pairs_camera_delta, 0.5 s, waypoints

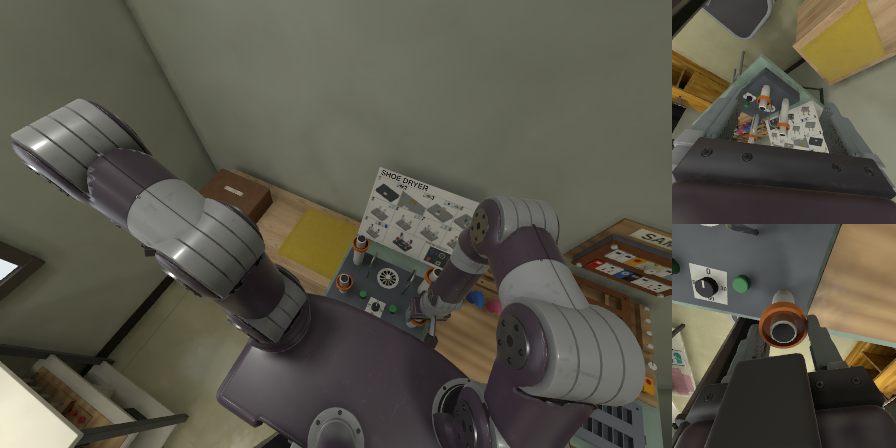R 249 279 800, 0 53 85, 100 5 -3, 55. L -296 72 702, 44 42 79, -14 -84 53, 94. Base. Camera 987, 0 -53 -85

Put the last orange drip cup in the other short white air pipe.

R: position x=+0 y=+7 z=+11 rotation rx=+0.1 ry=+0.0 rz=+0.0 grip=-10 | L: position x=+0 y=+0 z=+0 | base forward=+0 left=+0 turn_left=+0.0
